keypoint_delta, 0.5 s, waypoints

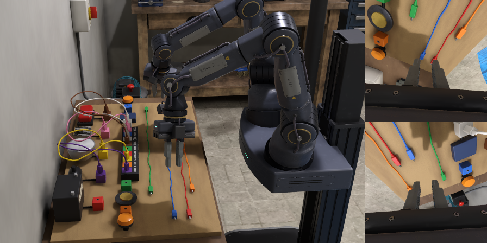R -85 770 1610, -8 94 33, -97 -15 18, 21. L -24 769 1153, -3 94 -34, 92 15 35, 21. Camera 913, 0 48 88, 100 0 0

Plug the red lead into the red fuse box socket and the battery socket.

R557597432506423612504436591 L534597476525424390520436411
